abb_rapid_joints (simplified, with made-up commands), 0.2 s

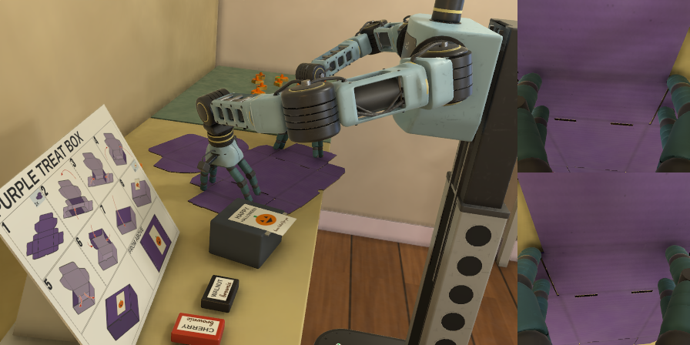R joints 68 74 -95 127 -103 60 75, 353 -205 872, 2 27 -96, -93 36 8, 112, tips 18 -67 131, 19 66 131, -19 66 131, -19 -66 131. L joints 75 36 -93 83 -85 74 24, 484 127 871, -16 -21 -96, 93 -36 -7, 112, tips 19 67 130, 19 -66 131, -19 -66 131, -19 66 131. Torso joints 734. Base. Camera 259 1224 1406, 13 -91 -40, -98 -18 8
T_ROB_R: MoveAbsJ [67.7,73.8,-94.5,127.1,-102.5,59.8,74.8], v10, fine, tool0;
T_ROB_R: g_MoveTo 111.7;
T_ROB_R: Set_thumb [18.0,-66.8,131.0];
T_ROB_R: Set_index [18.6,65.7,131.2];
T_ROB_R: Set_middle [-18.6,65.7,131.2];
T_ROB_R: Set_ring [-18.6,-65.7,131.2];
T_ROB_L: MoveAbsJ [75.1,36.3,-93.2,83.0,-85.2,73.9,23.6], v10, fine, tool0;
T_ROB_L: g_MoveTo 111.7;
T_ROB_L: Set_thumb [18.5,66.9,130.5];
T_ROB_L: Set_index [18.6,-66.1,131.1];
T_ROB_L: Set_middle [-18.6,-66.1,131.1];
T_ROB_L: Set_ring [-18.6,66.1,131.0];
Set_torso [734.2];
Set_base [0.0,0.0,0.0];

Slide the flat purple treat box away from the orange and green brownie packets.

T_ROB_R: MoveAbsJ [67.7,75.2,-94.5,126.4,-99.7,60.7,67.5], v50, fine, tool0;
T_ROB_R: Set_thumb [18.9,-63.8,132.3];
T_ROB_L: MoveAbsJ [74.5,41.7,-94.2,93.6,-87.2,71.7,33.4], v300, fine, tool0;
T_ROB_L: g_MoveTo 101.8;
T_ROB_L: Set_thumb [18.5,63.4,131.8];
Set_base [-0.1,0.0,0.0];
